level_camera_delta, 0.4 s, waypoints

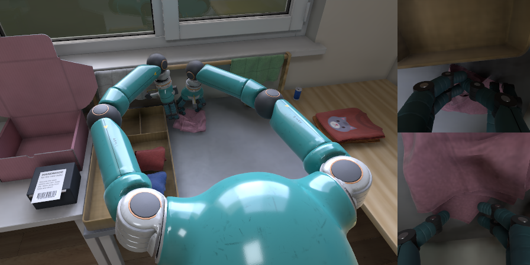R -39 702 961, -11 95 28, -98 -6 -20, 41, tips 0 -30 145, 12 28 146, -12 28 147. L -100 672 882, 20 98 3, -3 -2 100, 0, tips 0 4 143, 12 -3 144, -12 -7 146. Base. Camera 721, 0 65 76, 100 0 0

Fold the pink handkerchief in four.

R500505500499499500495t500504499i500497499m500496499 L500500500500500500501t500493497i500505498m500508497
